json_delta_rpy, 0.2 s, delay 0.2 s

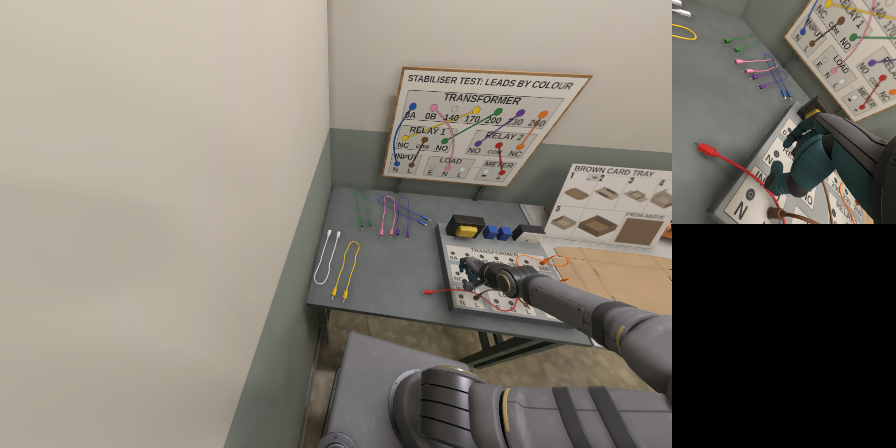R 423 -118 125, -1 1 -100, 99 15 -1, 13, tips 14 21 91, 14 57 92, 6 37 62. Base. Camera 13 179 765, 62 17 -77, 26 -97 0

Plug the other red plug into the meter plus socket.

{"arm": {"position": {"x": -5.3, "y": 12.3, "z": -19.1}, "rotation": {"roll": 1.4, "pitch": 0.3, "yaw": 1.4}, "grip": 0.17}}
